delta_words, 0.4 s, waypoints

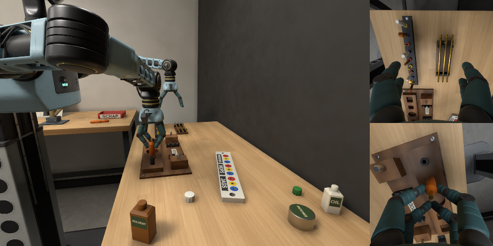R -119 234 628, 0 100 0, -100 0 9, 16, tips 19 -17 130, 19 16 131, -19 5 130, -19 -5 130. L -84 157 1052, 0 100 0, 99 0 17, 112, tips 19 66 131, 19 -66 131, -19 -66 131, -19 66 131. Base. Camera 309, 0 25 97, 100 1 0

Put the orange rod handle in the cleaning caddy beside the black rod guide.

R down 5 open 11t500492500i500508500m500511500r500489500 L right 0
